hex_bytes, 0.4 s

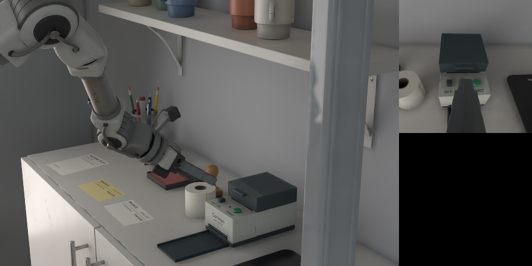R 17 529 1297, 75 57 33, 41 0 -91, 0. Camera 1532, 0 31 95, 100 1 0

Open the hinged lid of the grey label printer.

793807A747F37FF80AFFF
